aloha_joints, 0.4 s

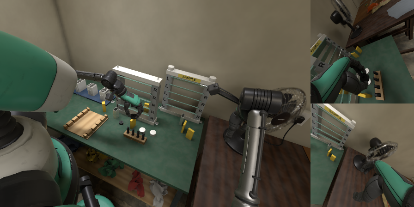R joints 75 31 -34 91 50 -97 18, 599 -174 361, 1 -2 -100, 96 27 1, 66, tips 15 6 125, 23 87 126, 6 87 126, -10 40 66, -21 39 60. L joints 39 80 -36 131 72 -56 16, 428 216 193, 0 -1 -100, -84 55 -1, 21, tips 15 -28 124, 24 -65 126, 6 -65 125, -10 -43 56, -22 -42 51. Torso joints 253. Base. Camera 159 -281 721, 50 61 -62, 82 -57 10
[0.681, 1.391, -0.633, 2.284, 1.258, -0.985, 0.276, 0.22, 0.015, -0.028, 0.124, 0.024, -0.065, 0.126, 0.006, -0.065, 0.125, -0.010, -0.043, 0.056, -0.022, -0.042, 0.051, 1.307, 0.547, -0.601, 1.593, 0.864, -1.700, 0.317, 0.68, 0.015, 0.006, 0.125, 0.023, 0.087, 0.126, 0.006, 0.087, 0.126, -0.010, 0.040, 0.066, -0.021, 0.039, 0.060, 0.253, 0.000, 0.000, 0.000]

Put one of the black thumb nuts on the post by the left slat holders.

[0.739, 1.477, -0.554, 2.233, 1.389, -1.037, 0.285, 0.07, 0.015, -0.041, 0.121, 0.023, -0.058, 0.124, 0.005, -0.058, 0.123, -0.010, -0.043, 0.055, -0.021, -0.042, 0.051, 1.307, 0.547, -0.601, 1.593, 0.864, -1.699, 0.317, 0.68, 0.015, 0.007, 0.125, 0.024, 0.087, 0.126, 0.006, 0.087, 0.126, -0.010, 0.040, 0.065, -0.021, 0.039, 0.060, 0.253, 0.000, 0.000, 0.000]
